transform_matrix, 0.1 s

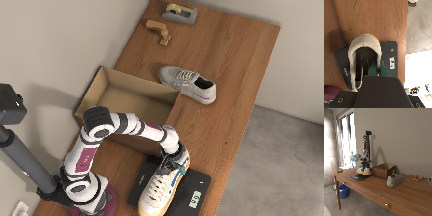R 198 -265 100, -2 -15 -99, -20 -97 16, 9. Camera -281 -496 1509, 43 24 -87, 38 -92 -7
matrix: 0.979 -0.205 -0.024 0.198 -0.206 -0.966 -0.154 -0.265 0.008 0.156 -0.988 0.100; gripper: 0.009

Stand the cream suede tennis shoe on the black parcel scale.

matrix: 0.978 -0.205 -0.030 0.198 -0.207 -0.967 -0.150 -0.265 0.001 0.153 -0.988 0.100; gripper: 0.000
